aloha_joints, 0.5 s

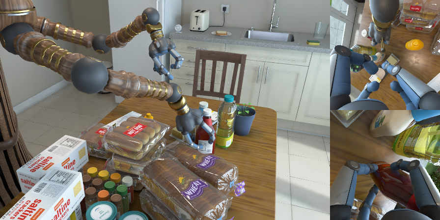R joints 72 88 -115 99 52 -47 110, 745 -565 92, 49 -17 -85, 34 -86 37, 65, tips 0 -41 177, 40 -6 177, -2 43 176, -31 5 176. L joints -13 67 -48 77 54 -91 85, 682 -361 339, 15 -47 -87, -97 -25 -3, 15, tips 0 0 178, 35 0 132, 0 -35 132, -34 0 132. Torso joints 327. Camera 100 -1488 817, 39 80 -46, 90 -44 1
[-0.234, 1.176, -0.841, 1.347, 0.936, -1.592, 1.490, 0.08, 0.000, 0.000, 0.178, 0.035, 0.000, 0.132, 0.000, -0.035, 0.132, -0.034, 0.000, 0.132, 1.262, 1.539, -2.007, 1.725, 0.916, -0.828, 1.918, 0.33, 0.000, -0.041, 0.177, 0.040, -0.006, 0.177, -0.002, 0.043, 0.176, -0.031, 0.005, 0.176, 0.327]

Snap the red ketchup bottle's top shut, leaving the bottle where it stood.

[-0.233, 1.175, -0.841, 1.350, 0.936, -1.594, 1.491, 0.08, 0.000, 0.000, 0.178, 0.035, 0.000, 0.132, 0.000, -0.035, 0.132, -0.034, 0.000, 0.132, 1.183, 1.535, -2.001, 1.429, 1.127, -0.726, 1.691, 0.25, -0.002, -0.030, 0.173, 0.015, 0.014, 0.164, 0.015, 0.029, 0.170, -0.009, -0.014, 0.164, 0.327]
